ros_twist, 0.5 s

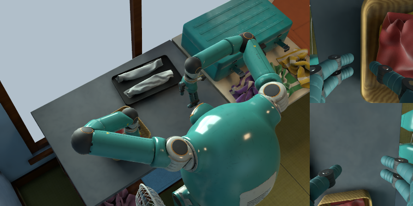R 320 -40 953, -5 6 -100, -100 1 5, 60, tips 0 -39 145, 12 38 147, -12 38 147. L 285 271 864, -8 0 -100, 100 3 -8, 23, tips 0 21 145, 12 -20 147, -12 -20 147. Base. Camera -393 620 2466, 43 -29 -85, -53 -85 2

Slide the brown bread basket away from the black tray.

right_twist: {linear: {x: 0.000, y: 0.000, z: 0.000}, angular: {x: 0.00, y: 0.00, z: 0.00}}
right_gripper: {position: 0.060}
right_thumb: {thumb_x: 0.000, thumb_y: 0.000, thumb_z: 0.000}
right_index: {index_x: 0.000, index_y: 0.000, index_z: 0.000}
right_middle: {middle_x: 0.000, middle_y: 0.000, middle_z: 0.000}
left_twist: {linear: {x: 0.000, y: -0.005, z: -0.057}, angular: {x: 0.00, y: 0.00, z: 0.05}}
left_gripper: {position: 0.024}
left_thumb: {thumb_x: 0.000, thumb_y: 0.000, thumb_z: 0.000}
left_index: {index_x: 0.000, index_y: 0.000, index_z: 0.000}
left_middle: {middle_x: 0.000, middle_y: 0.000, middle_z: 0.000}
cmd_vel: {linear: {x: 0.000, y: 0.000}, angular: {z: 0.000}}
